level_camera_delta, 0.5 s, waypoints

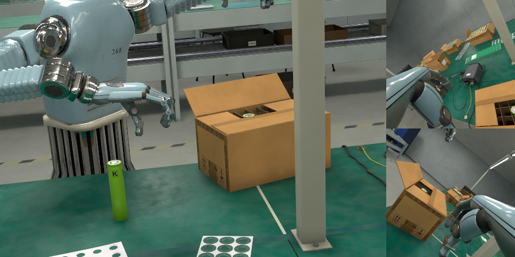R -130 432 1399, 23 97 6, 94 -24 25, 46, tips 16 58 128, 25 120 128, 6 121 128, -11 121 123, -28 124 106. L 128 206 1749, 0 100 0, -79 0 62, 108, tips 16 -23 126, 25 -155 127, 6 -155 127, -11 -156 122, -28 -156 103. Camera 631, -2 30 95, 100 7 0

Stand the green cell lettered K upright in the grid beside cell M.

R418520430500505502501t500500500i500500500m500500500r500500500l500500500 L500500500500500500500
